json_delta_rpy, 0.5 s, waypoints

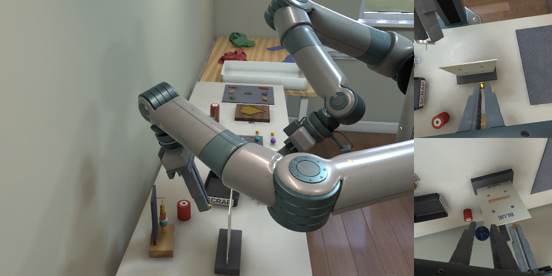R 522 144 201, 69 3 -72, 26 92 29, 28. L 642 231 171, -35 -1 -94, -1 100 0, 8. Base. Camera 557 960 722, 9 -88 -46, -99 -11 1

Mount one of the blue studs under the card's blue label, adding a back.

{"right": {"position": {"x": 0.9, "y": 77.4, "z": -43.3}, "rotation": {"roll": -5.8, "pitch": -15.9, "yaw": 10.2}, "grip": 0.00}, "left": {"position": {"x": -10.6, "y": 1.7, "z": -39.0}, "rotation": {"roll": 0.1, "pitch": 16.3, "yaw": -1.1}, "grip": 0.00}, "base": {"forward": -0.1, "left": -0.4, "turn_left": 0.0}}
